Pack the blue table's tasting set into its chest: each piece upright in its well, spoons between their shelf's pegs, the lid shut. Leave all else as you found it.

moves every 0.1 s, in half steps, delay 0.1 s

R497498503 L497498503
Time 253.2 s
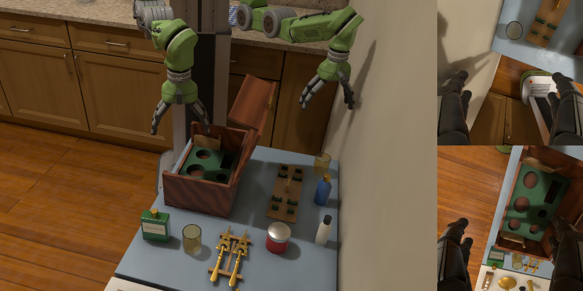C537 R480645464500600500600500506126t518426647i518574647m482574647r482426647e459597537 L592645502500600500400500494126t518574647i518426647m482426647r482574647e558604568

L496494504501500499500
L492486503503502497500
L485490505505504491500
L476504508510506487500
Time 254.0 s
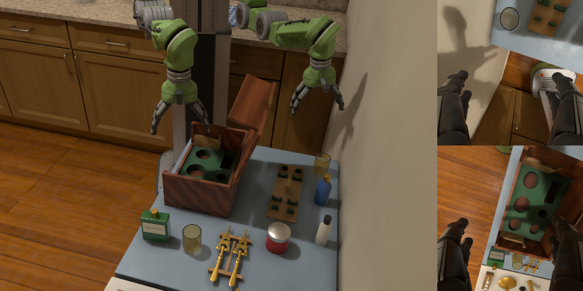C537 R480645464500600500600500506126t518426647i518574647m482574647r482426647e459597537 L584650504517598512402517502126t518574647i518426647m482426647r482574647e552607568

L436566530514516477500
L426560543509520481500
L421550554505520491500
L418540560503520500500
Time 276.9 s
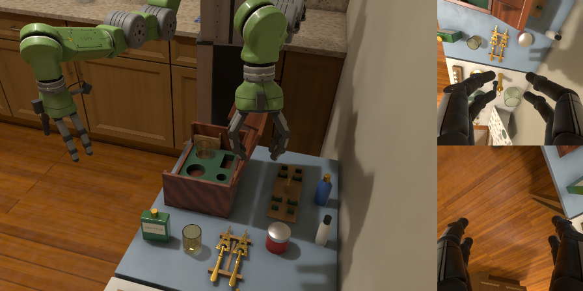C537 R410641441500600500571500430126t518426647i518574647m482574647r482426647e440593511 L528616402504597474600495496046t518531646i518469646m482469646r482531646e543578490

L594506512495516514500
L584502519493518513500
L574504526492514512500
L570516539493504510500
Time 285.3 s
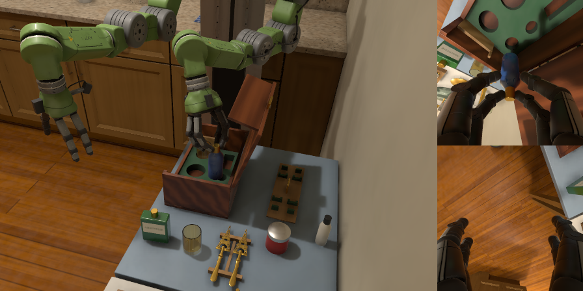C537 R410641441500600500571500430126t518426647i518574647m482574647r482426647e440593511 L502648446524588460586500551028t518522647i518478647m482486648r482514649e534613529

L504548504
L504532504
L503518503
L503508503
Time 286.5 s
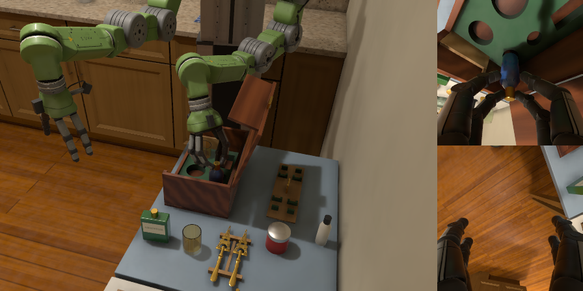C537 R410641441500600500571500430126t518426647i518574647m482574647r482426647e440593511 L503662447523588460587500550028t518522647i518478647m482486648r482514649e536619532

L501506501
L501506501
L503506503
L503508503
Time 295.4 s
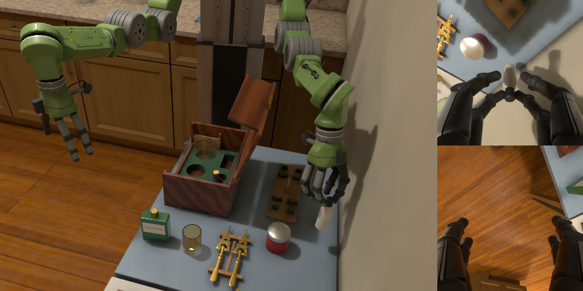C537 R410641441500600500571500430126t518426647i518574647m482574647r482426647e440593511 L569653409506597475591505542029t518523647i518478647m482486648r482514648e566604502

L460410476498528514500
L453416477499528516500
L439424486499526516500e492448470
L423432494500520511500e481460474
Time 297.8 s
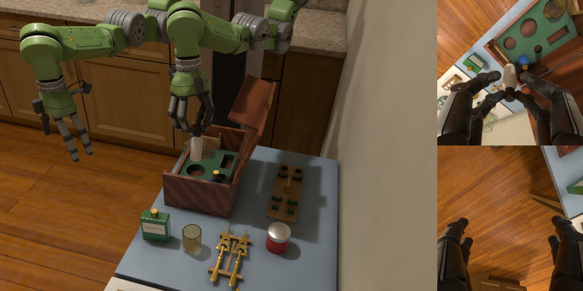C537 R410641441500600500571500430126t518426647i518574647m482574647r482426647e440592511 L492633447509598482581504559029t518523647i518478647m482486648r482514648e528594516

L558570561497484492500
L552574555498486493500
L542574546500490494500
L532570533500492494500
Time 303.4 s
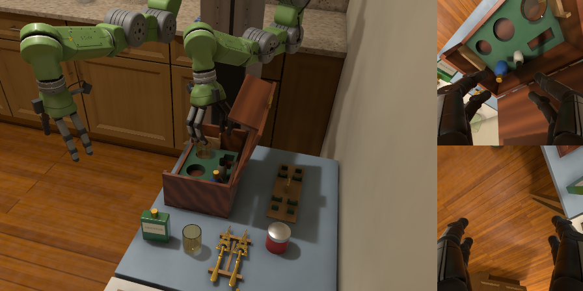C537 R410641441500600500571500430126t518426647i518574647m482574647r482426647e440592511 L502645459515595474582503557074t518546647i518456647m482458647r482541647e538611533

L468398478489534503500
L477402475489536503500
L485404472489536503500
L505410466487534505500
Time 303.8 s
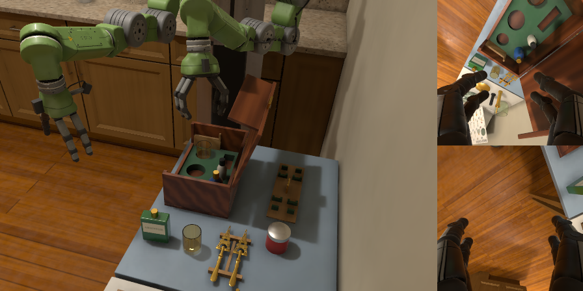C537 R410641441500600500571500430126t518426647i518574647m482574647r482426647e440592511 L494623454506593464594508534072t518544647i518456647m482456647r482543647e534602529

L526416461489532506500
L553428456490526507500
L575442453490520507500
L591458454492516506500
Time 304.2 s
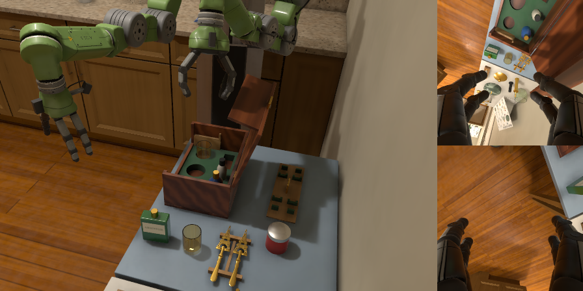C537 R410641441500600500571500430126t518426647i518574647m482574647r482426647e440592511 L499605445493590457599513510072t518544647i518456647m482456647r482543647e537595524

L599470456493510504500
L602482459496506504500
L604490460496504504500
L604498460
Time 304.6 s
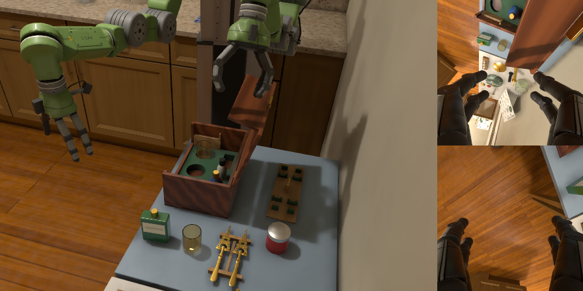C537 R410641441500600500571500430126t518426647i518574647m482574647r482426647e440592511 L519598435485587454599517500072t518544647i518456647m482456647r482543647e548594519

L604508460496502502500
L601522458497506500500
L594534457497510500500
L581552455499512499500
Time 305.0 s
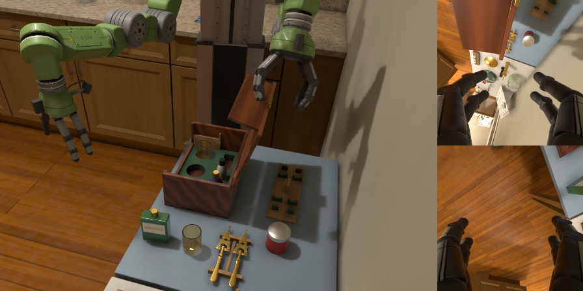C537 R410641441500600500571500430126t518426647i518574647m482574647r482426647e439592511 L541600425482586452598518497072t518544647i518456647m482456647r482543647e559596514

L564570456501514496500
L540586461503518494500
L520596467503520491500
L501602473501522490500
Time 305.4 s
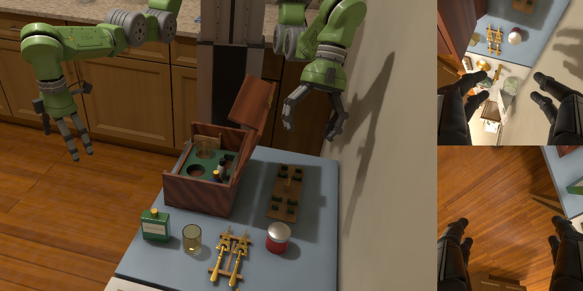C537 R410641441500600500571500430126t518426647i518574647m482574647r482426647e440592511 L555615416479587456598517486072t518544647i518456647m482456647r482543647e567601509

L487604476503522489500
L477606481503520489500
L473606482500520489500
L471606484500520489500
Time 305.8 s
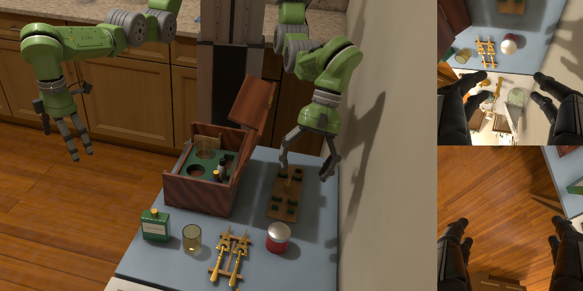C537 R410641441500600500571500430126t518426647i518574647m482574647r482426647e440592511 L554637410479590462595510470072t518544647i518456647m482456647r482543647e567609506

L474602484500520489500
L477594486501518490500
L479584491500516492500
L483566492498512493500
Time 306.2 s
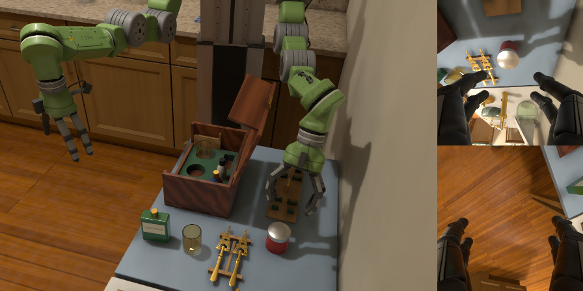C537 R410641441500600500571500430126t518426647i518574647m482574647r482426647e440592511 L549660406480592467590503456072t518544647i518456647m482456647r482543647e564615503

L487554496498508496500
L490534499497504497500
L494520503499502499500
L497508503
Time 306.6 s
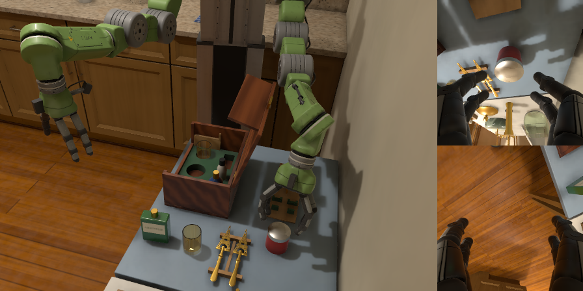C537 R410641441500600500571500430126t518426647i518574647m482574647r482426647e440592511 L546672404481593468587500451072t518544647i518456647m482456647r482543647e562617502

L500504503
hold
hold
hold
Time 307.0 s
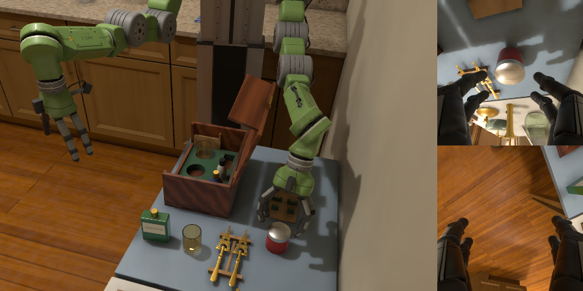C537 R410641441500600500571500430126t518426647i518574647m482574647r482426647e440592511 L546673404482593467587500450072t518544647i518456647m482456647r482543647e562618502

L500498503
hold
L499498504
hold
L500496503
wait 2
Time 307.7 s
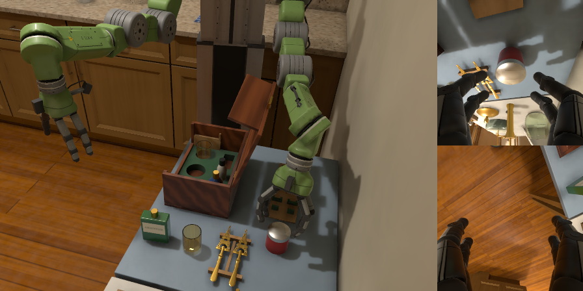C537 R410641441500600500571500430126t518426647i518574647m482574647r482426647e440592511 L545673404482593467587500450072t518544647i518456647m482456647r482543647e562618502

L503514503t500498500i500502500m500503500r500497500
L503528503t500495500i500505500m500505500r500495500
L501536501
L501536501i500505500m500504500r500495500
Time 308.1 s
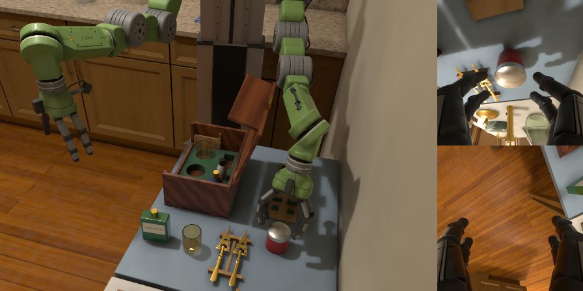C537 R410641441500600500571500430126t518426647i518574647m482574647r482426647e440592511 L546676404481593468587500450069t518542647i518457647m482458647r482542647e562619502

L502530504t500489498i500517497m500517497r500483497
L502518504t500499500i500501500m500501500r500499500
L502508504r500503500
Li500492501m500492501r500508501
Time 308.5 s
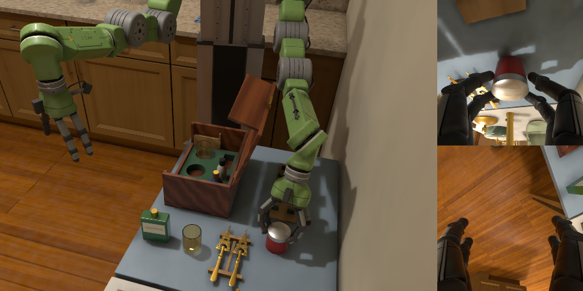C537 R410641441500600500571500430126t518426647i518574647m482574647r482426647e440592511 L546683404481593468587500450049t518534646i518468646m482469646r482531646e562620502

Li500496500
Lm500498500r500502500
Lt500497500i500503500m500503500r500497500
L500500503t500495500i500505500m500505500r500495500
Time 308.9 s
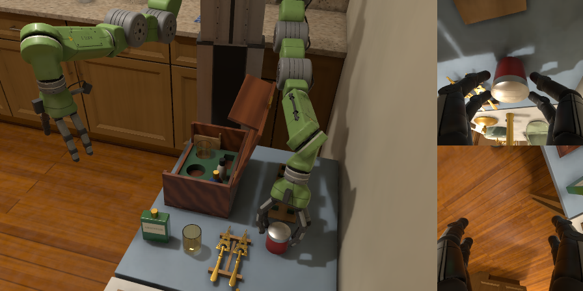C537 R410641441500600500571500430126t518426647i518574647m482574647r482426647e440592511 L546683404482593467587500450061t518538647i518461647m482461647r482539646e562620502

Lt500495500
Lt500495500i500505500m500505500r500495500
Lt500494500i500505500m500505500r500495500
Lt500494500i500505500m500505500r500495500
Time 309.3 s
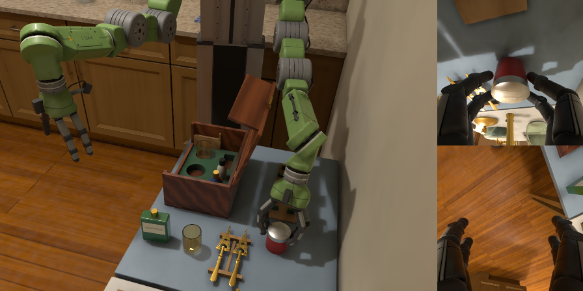C537 R410641441500600500571500430126t518426647i518574647m482574647r482426647e440592511 L546684404482593467587500450050t518533647i518466647m482467647r482533647e562620502

Lt500500499i500505500m500505500r500495500
Lt500498500i500501500m500501500r500499500
L501496501t500492498i500510498m500510498r500491498
L504482501t500484496i500518495m500518495r500482495
L507466501t500481494i500525492m500525492r500476492
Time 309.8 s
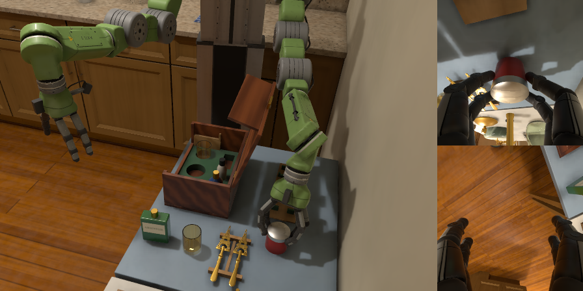C537 R410641441500600500571500430126t518426647i518574647m482574647r482426647e440592511 L546683404482593468587500450045t518530647i518469647m482469647r482530646e562620502

L513446498500496500500r500477493
L518430495499494501500r500479494
L527414492497492500500
L534404491497488500500
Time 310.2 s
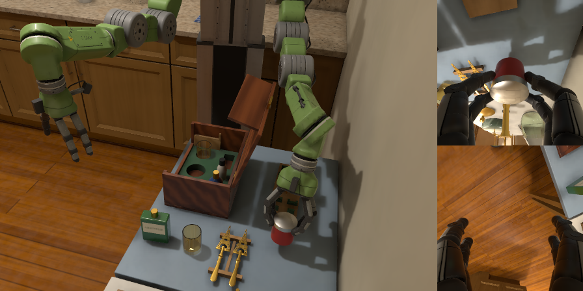C537 R410641441500600500571500430126t518426647i518574647m482574647r482426647e440592511 L549671403482592466588500453042t519528646i518470646m482470646r482528646e563618502

L539398488497486500500
L543398486497486500500
L541398486497486500500
L536396488497484500500
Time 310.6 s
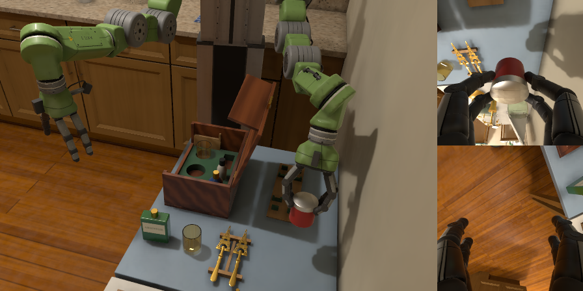C537 R410641441500600500571500430126t518426647i518574647m482574647r482426647e440592511 L557650399486592462593498462042t519528646i518470646m482470646r482528646e566610500

L522396491496480502500
L503396494496476502500
L475406501499472501500
L451418506501470501500
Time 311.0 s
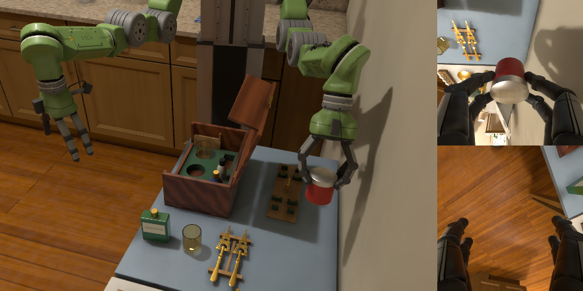C537 R410641441500600500571500430126t518426647i518574647m482574647r482426647e440592511 L561628397492590458598499478042t519528646i518470646m482470646r482528646e566598497

L427434510501468501500
L408444515502466504500
L399458520502468504500
L396468523502470504500
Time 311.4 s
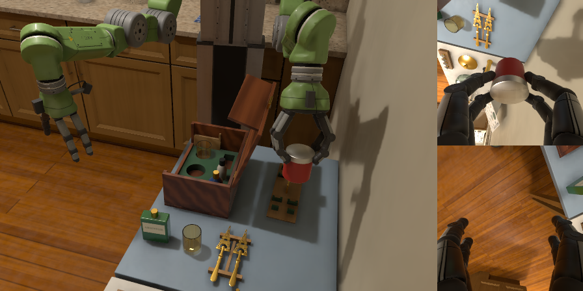C537 R410641441500600500571500430126t518426647i518574647m482574647r482426647e440592511 L544614399500591458600501502042t519528646i518470646m482470646r482528646e556588496

L395478524502472504500
L395484527502472504500
L395492532500470506500e435476505
L399498539500468506500e435488505
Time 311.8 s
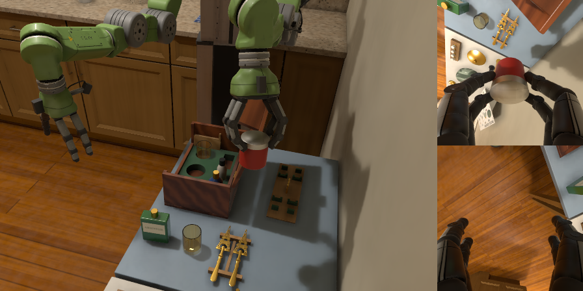C537 R410641441500600500571500430126t518426647i518574647m482574647r482426647e440592511 L520610403507591460597503524042t519528646i518470646m482470646r482528646e542580497

L405506548502466504500e435492507
L412512555502464504500e440496514
L425524564500462503500e447506521
L438532571500462503500e455512527
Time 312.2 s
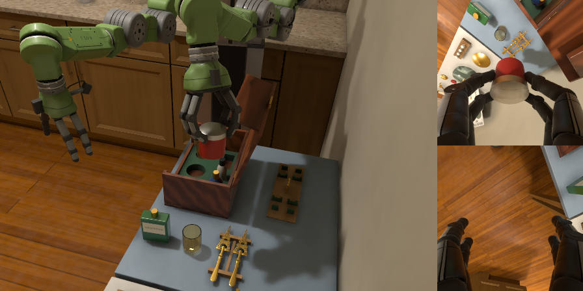C537 R409641441500600500571500430126t518426647i518574647m482574647r482426647e440592511 L499613413514592463587506549042t519528646i518470646m482470646r482528646e529578500

L454542578501462501500e464518529
Re498496496 L467548582503462500500e471532530
L481556587503462500500e480540536
L492562586504464498500e493538540
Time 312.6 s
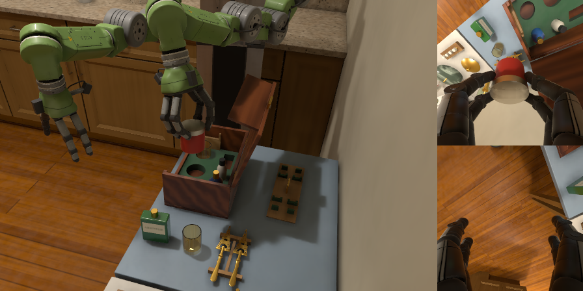C537 R410641441500600500571500430126t518426647i518574647m482574647r482426647e440592511 L489623430524592470570506572042t519528646i518470646m482470646r482528646e520584507

L502566588504466498500e498538537
L505570588504468498500e502542538
L506576583506468500500e504544534
L505580576506470500500e504542528
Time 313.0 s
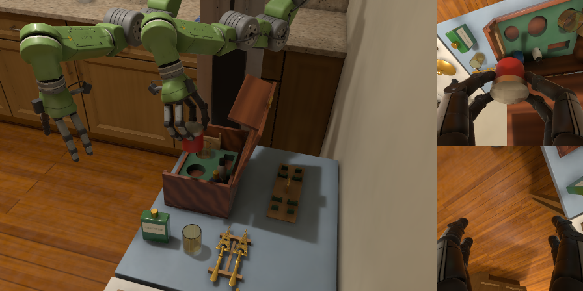C537 R410641441500600500571500430126t518426647i518574647m482574647r482426647e440592511 L489637448531592478550504587042t519528646i518470646m482470646r482528646e520594517

L506584569504472498500
L504586562504476498500
L504584551504482498500
L504576537503486500500
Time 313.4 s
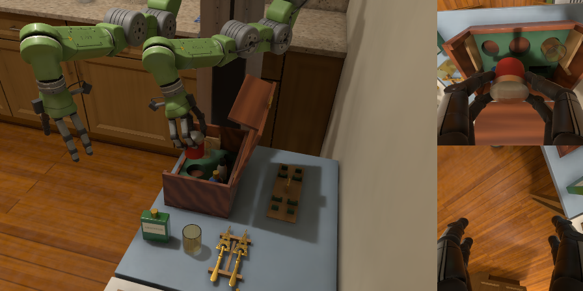C537 R410641441500600500571500430126t518426647i518574647m482574647r482426647e440592511 L489656463535593487532501595042t519528646i518470646m482470646r482528646e522603525

L505564524501492501500
L503552514501496501500
L502534507
L503518503
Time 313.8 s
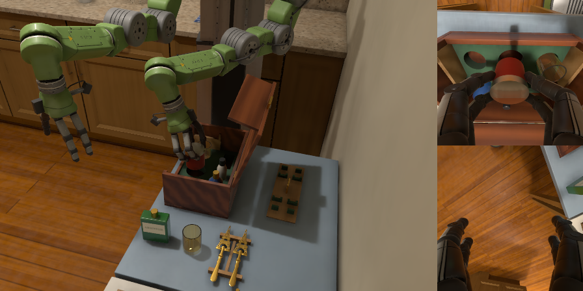C537 R410641441500600500571500430126t518426647i518574647m482574647r482426647e440592511 L489670467536593490527500596042t519528646i518470646m482470646r482528646e523610527

L503508503
hold
hold
L501498501500498500500
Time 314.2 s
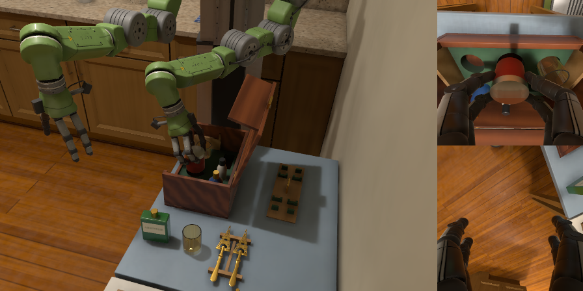C537 R410641441500600500571500430126t518426647i518574647m482574647r482426647e440592511 L489671467536593490527500596042t519528646i518470646m482470646r482528646e523611527

hold
hold
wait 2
L504496501
L506496503
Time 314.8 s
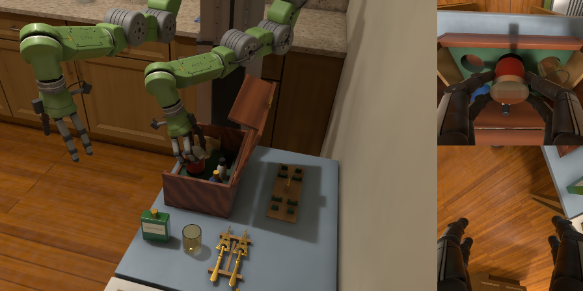C537 R410641441500600500571500430126t518426647i518574647m482574647r482426647e440592511 L489672467536593491526500597042t519528646i518470646m482470646r482528646e523611527

Li501524492m501524493r501479494
hold
L501498501
Li501524492m501523493r501479494
L503500503500500503500i501524492m501523493r501479494
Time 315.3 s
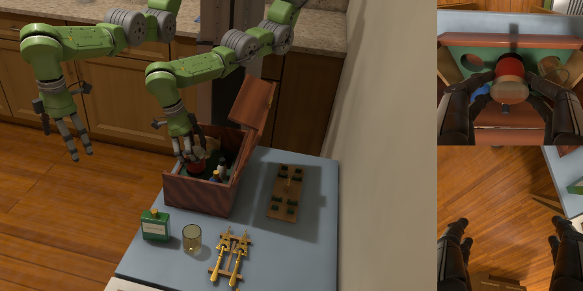C537 R410641441500600500571500430126t518426647i518574647m482574647r482426647e440592511 L490671467536593491526500597042t519529646i518470646m482470646r482528646e523611527

L506502503502500510500i501524492m501523493r501479494
L507502504503500511500i501524492m501523493r501479494
L506504503i501524492m501523493r501479494
L503506503i501524492m501523493r501479494
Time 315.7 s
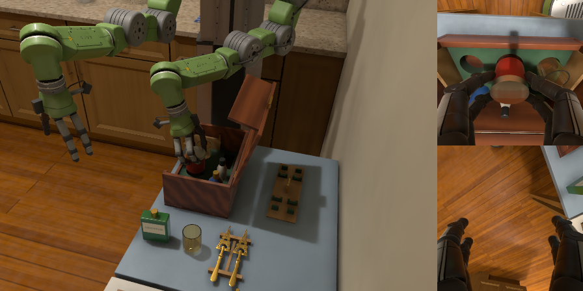C537 R410641441500600500571500430126t518426647i518574647m482574647r482426647e440592511 L490672467531595492526500597042t519529646i518470646m482470646r482528646e525612527

L501506501i501524492m501524493r501479494
L501506501i501524492m501524493r501479494
L503506503i501524492m501523493r501479494
L503508503i501524492m501523493r501479494
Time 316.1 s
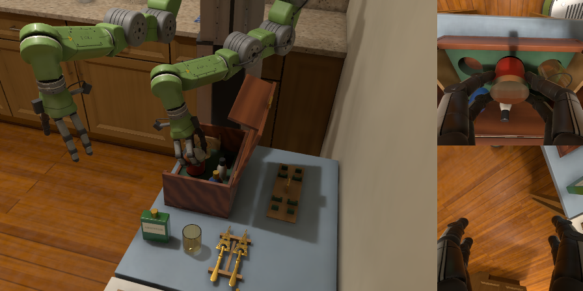C537 R409641441500600500571500430126t518426647i518574647m482574647r482426647e440592511 L490674467531595492526500597042t519529646i518470646m482470646r482528646e525613527

L503508503t499484495i501524492m501523493r501479494
L503508503i501524492m501523493r501479494
L503508503i502524492m502523493r502479494
L501508501i502524493m502523493r502479494
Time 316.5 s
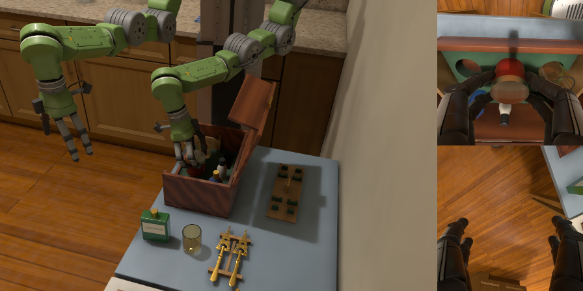C537 R410641441500600500571500430126t518426647i518574647m482574647r482426647e440592511 L490676467531595492526500597042t518529646i518470646m482470646r482528646e525614527

L501508501i502524493m502524493r502479494
L503508503i502524492m502524493r502479494
L503506503i502524492m502523493r502479494
L501506501i502524492m502523493r502479494
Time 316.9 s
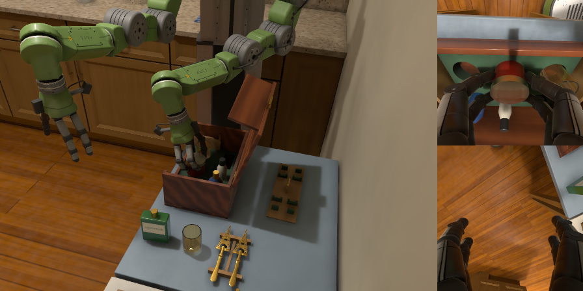C537 R410641441500600500571500430126t518426647i518574647m482574647r482426647e440592511 L490679467531595492526500597042t518529646i518470646m482470646r482528646e525615527

L501508501i502524493m502523493r502479494
L503508503i502524493m502524493r502479494
L503506503i502524492m502524493r502479494
L501506501i502524492m502524493r502479494
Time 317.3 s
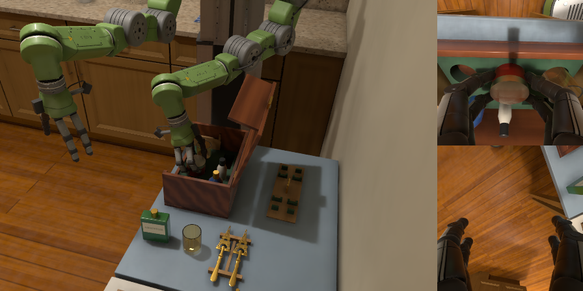C537 R410641441500600500571500430126t518426647i518574647m482574647r482426647e440592511 L490681467531595492526500597042t518529646i518470646m482470646r482528646e525616527

Li502524492m502523493r502479494
Li502524492m502523493r502479494
Li502524493m502523493r502479494
Li502524492m502523493r502479494
Lt500492498i501512497m501512497r501489498
L503498503t500499500i500501500m500500501r500499500
Lt500501500i500499500m500499500r500501500
L503498503t500501500i500499500m500499500r500501500
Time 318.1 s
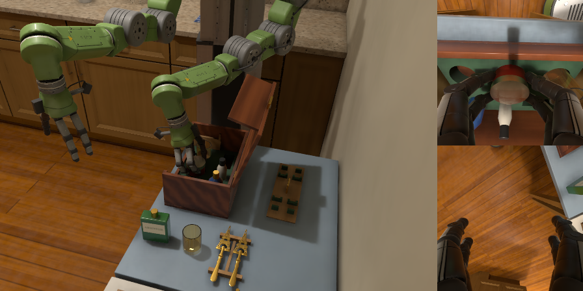C537 R410641441500600500571500430126t518426647i518574647m482574647r482426647e440592511 L490681467531595492526500597045t518530647i518469646m482469647r482529646e525616527

Lt500502500i500499500m500499500r500502500
Lt500503500i500498500m500498500r500502500
L503492503t500507500i500494500m500494500r500507500
L503480503i500493500m500493500
L501464501t500504500i500495500m500496500e499490499
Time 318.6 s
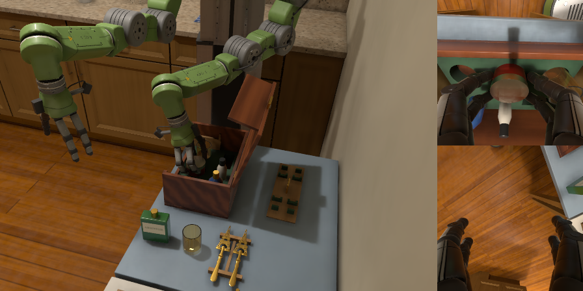C537 R410641441500600500571500430126t518426647i518574647m482574647r482426647e440592511 L490680467531595492526500597054t518535647i518465646m482465647r482534646e525616527

L500450503i500499500e499486499
L499440507500502500500
L497432509500504500500
L493436513500504500500
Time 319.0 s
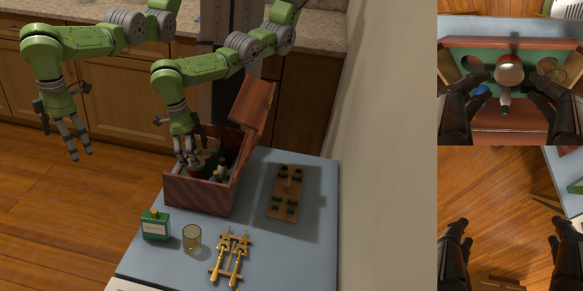C537 R410641441500600500571500430126t518426647i518574647m482574647r482426647e440592511 L489669468530595491527500596060t518538647i518462646m482462647r482537646e526613528

L489446517500506500500
L491460524500510503500
L497472533500512506500
L510482542497514509500
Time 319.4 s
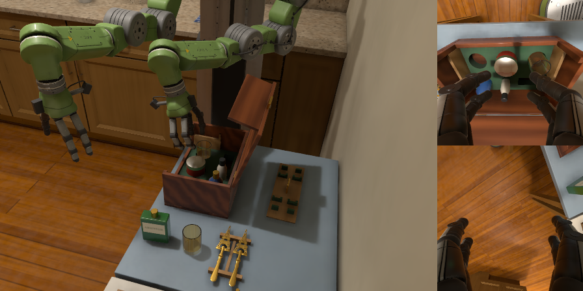C537 R409641441500600500571500430126t518426647i518574647m482574647r482426647e440592511 L487659472528595489533501594059t518538647i518462646m482462647r482537646e526608531

L525484552495516514500
L541482561495518520500
L554480568495520523500
L561482572495520523500
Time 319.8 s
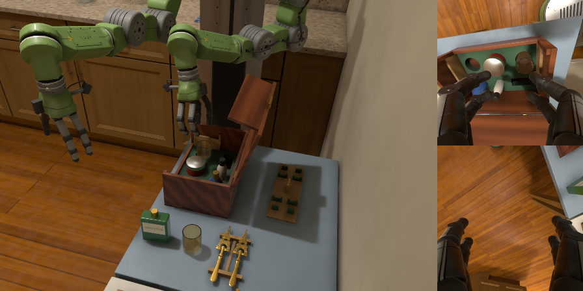C537 R410641441500600500571500430126t518426647i518574647m482574647r482426647e440592511 L492655483513597482544511589059t518538647i518462646m482462647r482537646e537613543

L567486572498520523500
L571494570499522521500
L574506570503524520500
L577522570507526515500
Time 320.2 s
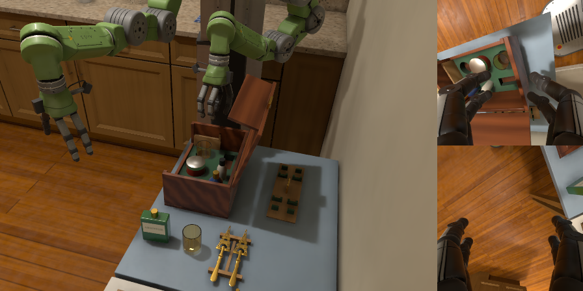C537 R410641441500600500571500430126t518426647i518574647m482574647r482426647e440592511 L506652498493597478556523580059t518538647i518462646m482462647r482537646e558623560

L575542563510526507500
L568560553514524497500
L559574542517524488500
L550578531515522484500
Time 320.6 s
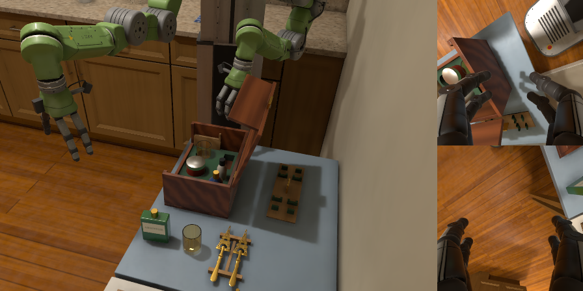C537 R410641441500600500571500430126t518426647i518574647m482574647r482426647e439592511 L520662511485598487569519570059t518538647i518462646m482462647r482537646e572627576

L543572524514518483500
L537562519511516486500
L530550518508512488500
L523536514504508490500
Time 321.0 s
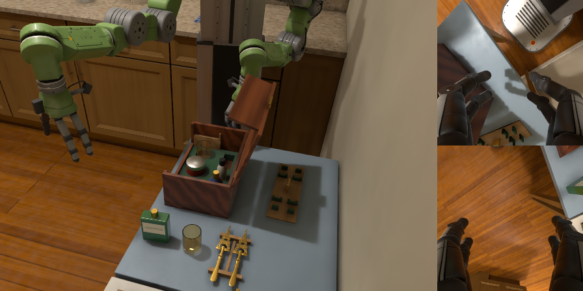C537 R410641441500600500571500430126t518426647i518574647m482574647r482426647e440592511 L529677516495600498580505560059t518538647i518462646m482462647r482537646e574630580

L514522508503506494500
L509512505501504496500
L504506504
hold
